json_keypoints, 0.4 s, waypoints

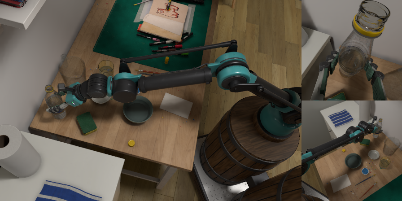R 522 967 872, 25 73 -63, 93 -37 -6, 59. Camera -72 840 1873, 44 -24 -87, -31 -95 11
{"arm": {"points": [492.1, 878.7, 947.5, 485.4, 981.4, 874.3, 558.8, 952.3, 869.5]}}

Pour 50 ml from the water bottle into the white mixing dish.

{"arm": {"points": [496.0, 833.8, 985.2, 473.9, 936.3, 915.8, 539.3, 907.6, 893.1]}}
